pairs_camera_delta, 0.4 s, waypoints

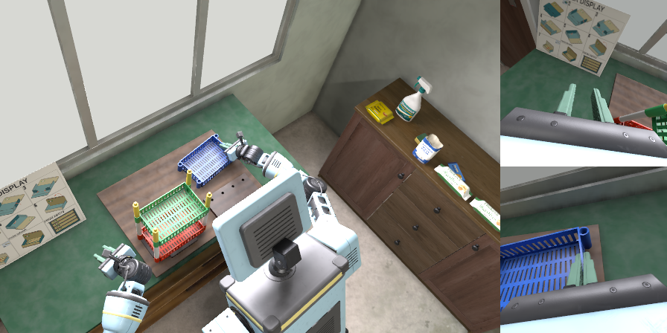R -131 -100 2050, -71 -24 67, 66 -58 49, 3. L -514 301 1487, -75 -16 64, 57 -64 51, 30. Base. Camera 2545, 16 -51 -84

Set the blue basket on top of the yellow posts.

R: position x=+16 y=-53 z=-133 rotation rx=+0.1 ry=+0.4 rz=+0.4 grip=-3 | L: position x=+0 y=+0 z=+0 | base forward=+0 left=+0 turn_left=+0.0
